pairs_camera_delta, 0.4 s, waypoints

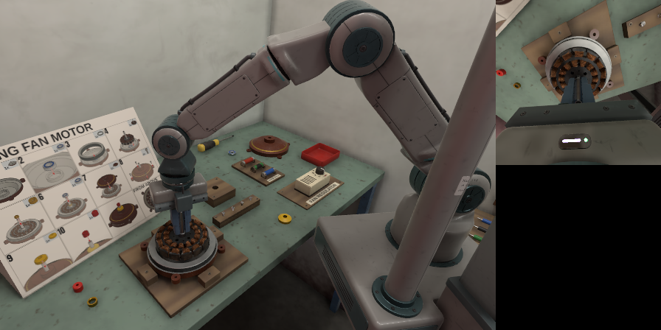R -149 139 713, -5 86 50, 90 -18 40, 12. Camera 590, 5 -86 -51

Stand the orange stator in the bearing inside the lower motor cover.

position x=+0 y=+5 z=+3 grip=-12
